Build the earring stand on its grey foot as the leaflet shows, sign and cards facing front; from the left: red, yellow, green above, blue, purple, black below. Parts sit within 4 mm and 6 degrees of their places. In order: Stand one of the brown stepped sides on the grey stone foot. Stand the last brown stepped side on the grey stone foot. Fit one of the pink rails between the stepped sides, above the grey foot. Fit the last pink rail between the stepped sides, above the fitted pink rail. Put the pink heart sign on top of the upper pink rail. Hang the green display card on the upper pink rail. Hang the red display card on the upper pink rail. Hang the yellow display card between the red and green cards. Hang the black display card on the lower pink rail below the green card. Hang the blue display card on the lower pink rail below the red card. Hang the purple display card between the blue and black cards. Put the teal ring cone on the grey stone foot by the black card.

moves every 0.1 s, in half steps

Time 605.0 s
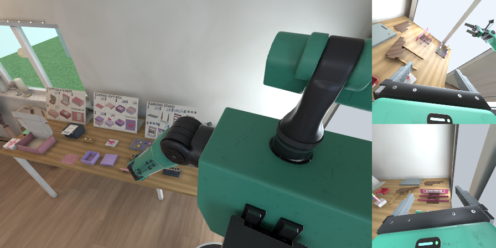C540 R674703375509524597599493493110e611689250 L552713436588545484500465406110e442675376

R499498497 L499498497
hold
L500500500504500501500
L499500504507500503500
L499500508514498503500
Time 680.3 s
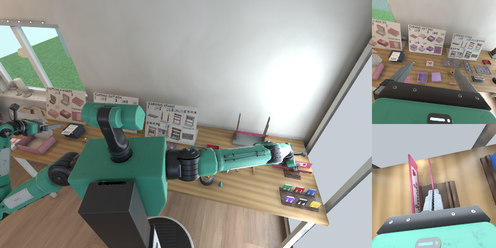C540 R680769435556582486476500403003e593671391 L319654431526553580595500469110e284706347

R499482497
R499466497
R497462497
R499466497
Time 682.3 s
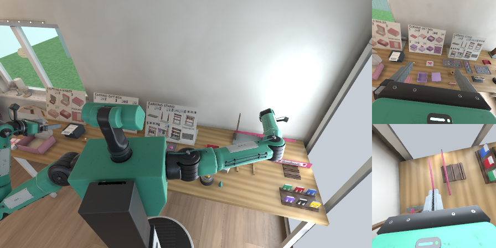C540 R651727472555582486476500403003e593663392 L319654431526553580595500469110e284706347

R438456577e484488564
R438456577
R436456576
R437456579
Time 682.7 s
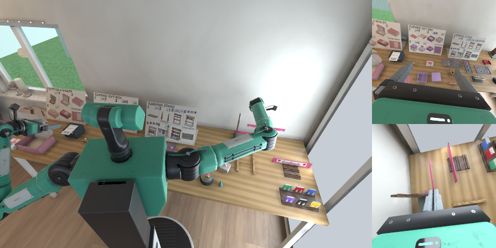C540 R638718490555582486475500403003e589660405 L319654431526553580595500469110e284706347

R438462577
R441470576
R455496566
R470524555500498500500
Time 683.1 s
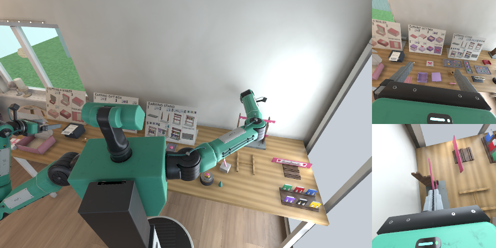C540 R627715506555582486475500403003e581660421 L319654431526553580595500469110e284706347

R485540537
R495538519
R500522506
hold
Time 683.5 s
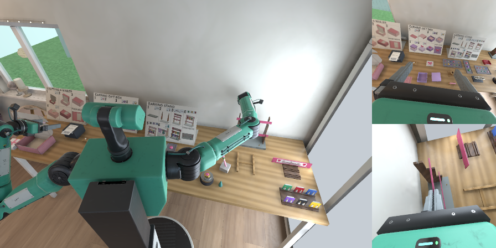C540 R626722510556582486476500403003e576663427 L319654431526553580595500469110e284706347

hold
hold
R503502499
R506508500
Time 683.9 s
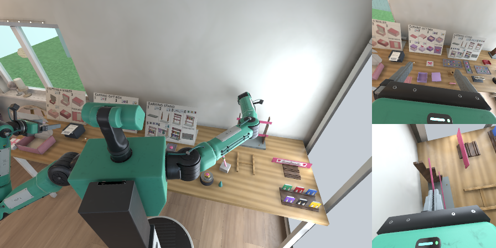C540 R626723510556582486476500403003e576663428 L319654431526553580595500469110e284706347

R504512500499500502500
R501514498
R499516497
R499518497
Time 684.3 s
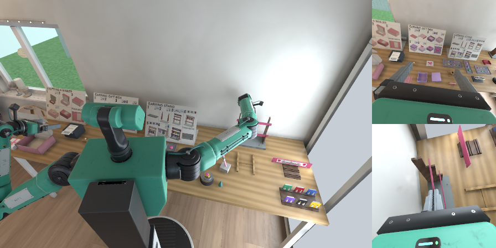C540 R627727511555582486476499403003e575665429 L319654431526553580595500469110e284706347

R499518497
R499518497
R499510497
hold
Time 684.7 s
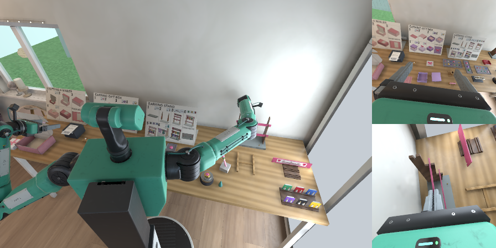C540 R626729510555582486476500403003e575666429 L319654431526553580595500469110e284706347

hold
hold
R501502498
R498498499500500500514
R498498499500500500512
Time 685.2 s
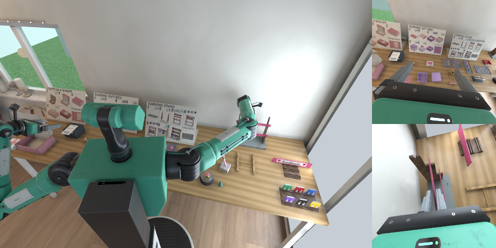C540 R626729511555582486476500403013e575666429 L319654431526553580595500469110e284706347

hold
hold
hold
hold
hold
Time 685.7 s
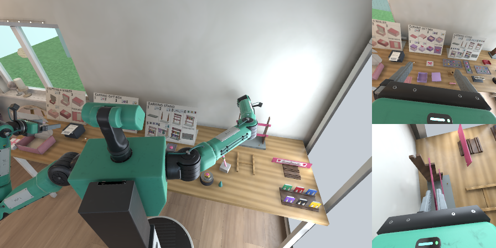C540 R626729511555582486476500403015e575666429 L319654431526553580595500469110e284706347

R500478496
R498454493
R498434484e515468484
R499424470e526464467
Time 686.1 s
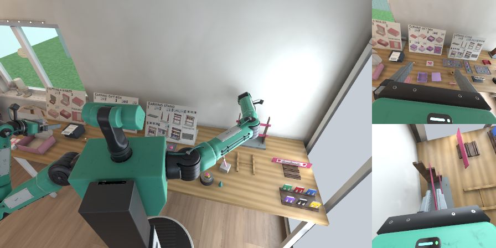C540 R626721510555582486476500403015e577662427 L319654431526553580595500469110e284706347

R514434443499500497500e537472444
R533454425499500497505
R555490420499500497500
R567522423499500497500
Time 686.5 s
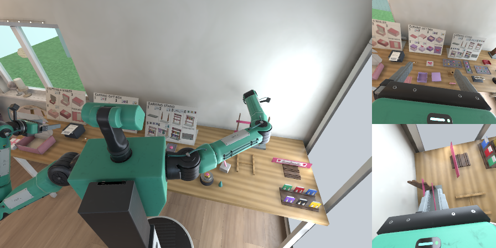C540 R632711496557581486476500403020e586658412 L319654431526553580595500469110e284706347

R570540426498502495500
R568542430
R568542430500500496500
R570540426500500496500
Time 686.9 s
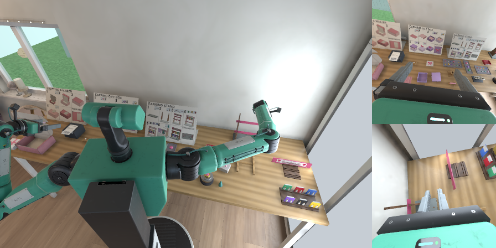C540 R648721480559579485476499403020e591661400 L319654431526553580595500469110e284706347

R569540428500500496500
R569540428500500496500
R568540430500500496500
R566540429500500496500
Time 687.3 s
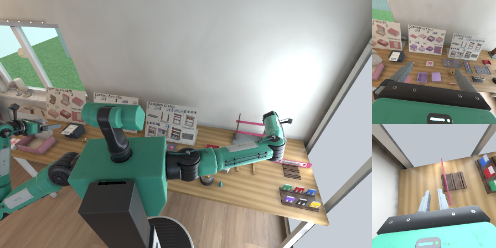C540 R663730464562577484476499403020e594663391 L319654431526553580595500469110e284706347

R565542431500500496500
R562546434500500496500
R552552443500500496500
R540558458
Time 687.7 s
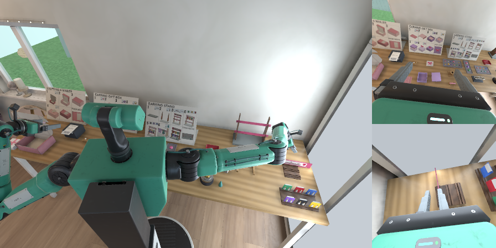C540 R677741450564575483475500403020e594665387 L319654431526553580595500469110e284706347

R523556475501500498500
R509544488
R502522494
hold
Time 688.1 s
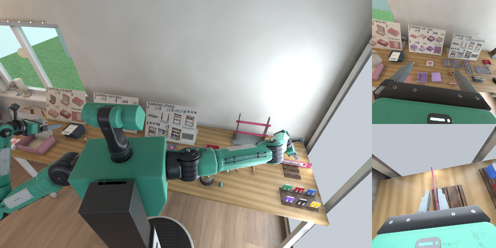C540 R681751447565574484476500403020e593668391 L319654431526554580595500469110e284706347

R497496497
hold
R499500497e500498506
R503516499e496506520
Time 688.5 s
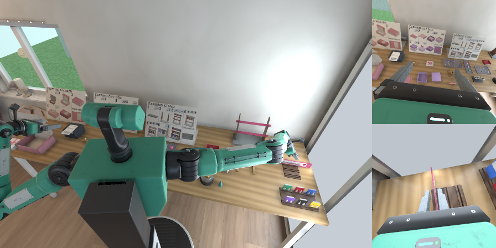C540 R681751446565574484475500403020e593668391 L319654431526553580595500469110e284706347

R505532498498500499500e491516529
R503536497e491520529
R501532498
R499526497
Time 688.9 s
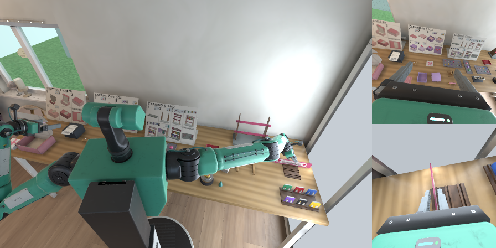C540 R682758447565574483475499403020e591671396 L319654431526554580595500469110e284706347

R499522497
R499520497
R496518499
R499510497
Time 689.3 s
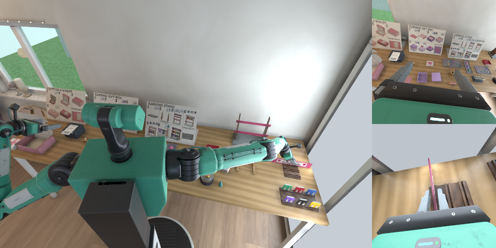C540 R682764446565574483475499403020e590675399 L319654431526553580595500469110e284706347

hold
hold
R498496499500500500480
hold
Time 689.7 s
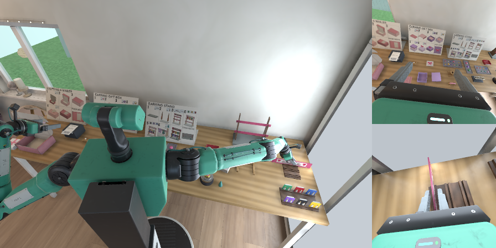C540 R682764446565574483475499403017e590675399 L319654431526553580595500469110e284706347

hold
hold
R499494497
R499482497
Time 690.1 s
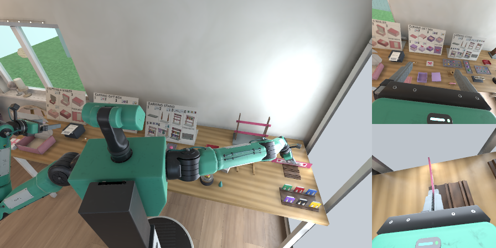C540 R682764446565574483475499403003e590675399 L319654431526553580595500469110e284706347

R498468499
R498462499
R497464497
R498478499
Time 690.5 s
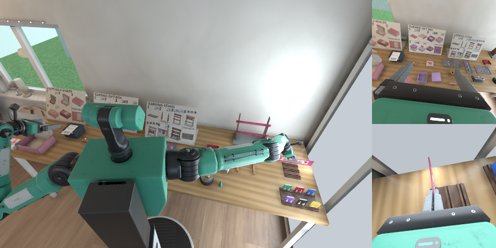C540 R681757446565574483475499403003e592671395 L319654431526553580595500469110e284706347

hold
R498498499
hold
R499490497
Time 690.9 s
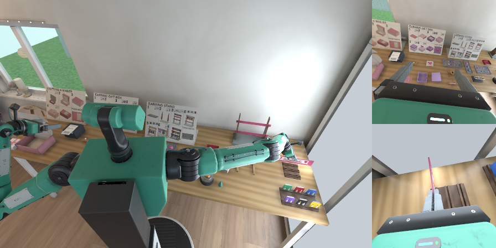C540 R681757447565574483475499403003e592671395 L319654431526553580595500469110e284706347

R497468501
R492442505
R479420520
R467410534
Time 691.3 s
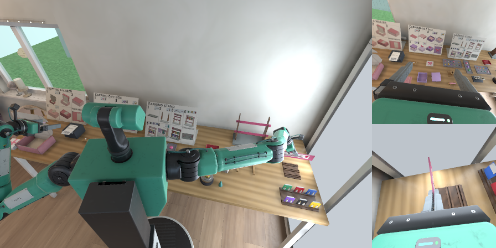C540 R679744450565574483476499403003e593666390 L319654431526553580595500469110e284706347

R454416551
R447428563
R442438572
R438444572
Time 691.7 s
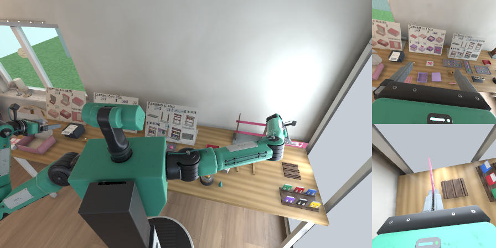C540 R669730463565574483476499403003e593663392 L319654431526553580595500469110e284706347

R438446572e489486545
R438444572
R438444572
R438446572
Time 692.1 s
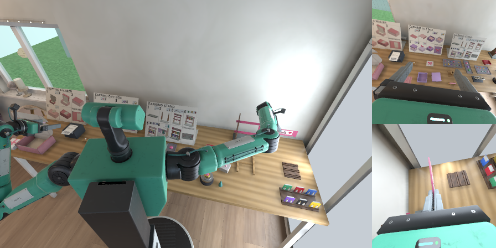C540 R654718481565574483475499403003e590661402 L319654431526553580595500469110e284706347

R438446570
R438446572
R438446572
R438446570
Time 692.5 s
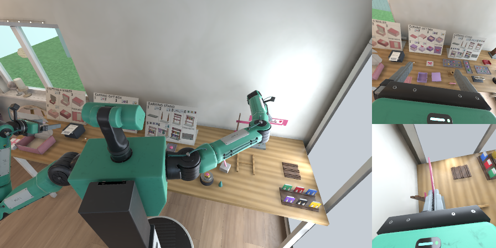C540 R642708496565574483475499403003e584658415 L319654431526553580595500469110e284706347

R438448570
R443458570
R452486567
R467516558
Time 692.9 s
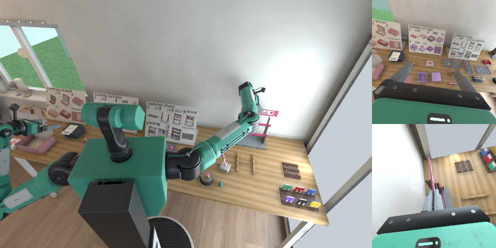C540 R629701513565574483475499403003e574656430 L319654431526553580595500469110e284706347

R483536538500498500500
R495538519
R500522504
hold
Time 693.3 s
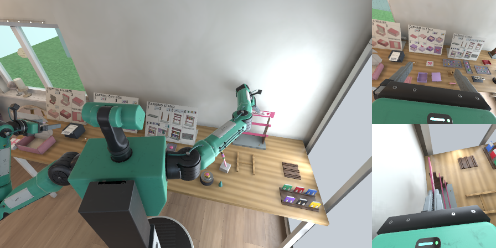C540 R628708517565574483476499403003e569659437 L319654431526553580595500469110e284706347

hold
hold
R500500500499502502500
R502502501
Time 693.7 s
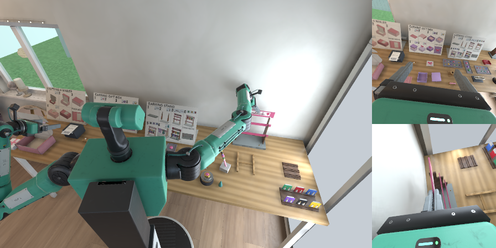C540 R628708518564575482475498403003e568659437 L319654431526553580595500469110e284706347

R501508498
R500512496
R500516496
R501522496
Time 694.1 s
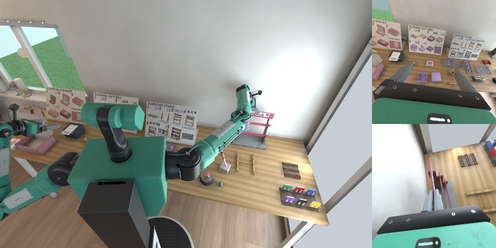C540 R628710518563576483475499403004e567660438 L319654431526553580595500469110e284706347

R501528496
R503536497
R508538497
hold
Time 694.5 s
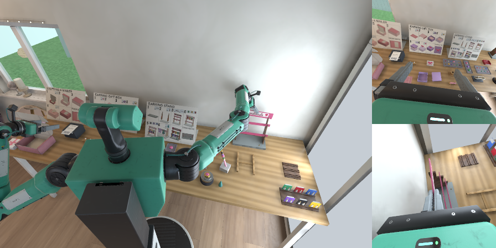C540 R626710518565575483475500403004e567661439 L318654430527553580595500469110e284706347

hold
hold
R512522496
R510508495
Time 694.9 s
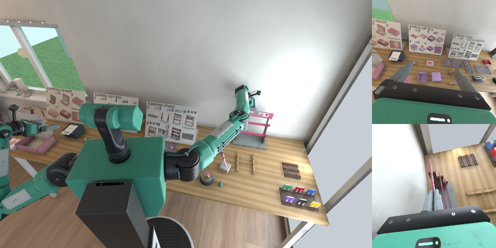C540 R627710518565574483475499403004e566661439 L318654431526553580595500469110e284706347

R510494495
R507482494
hold
hold
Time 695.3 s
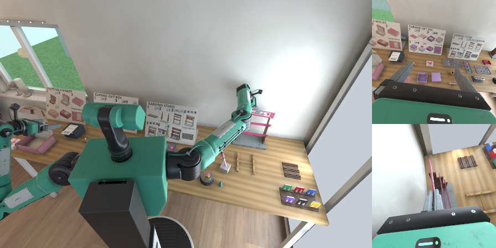C540 R629708518564575482475498403003e568659438 L319654432526554580595500469110e284706347

hold
hold
R498500499
hold
